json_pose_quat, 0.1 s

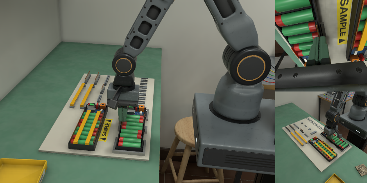R 411 26 49, 1 0 -100, 100 4 1, 0. Base. Camera 291 849 559, 8 -89 -45, -99 -11 5
{"arm": {"position": [0.411, 0.026, 0.049], "rotation": [0.001, 0.694, 0.720, 0.003], "gripper": 0.000}, "base": [0.000, 0.000, 0.000]}

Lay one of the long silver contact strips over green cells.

{"arm": {"position": [0.411, 0.026, 0.045]}}
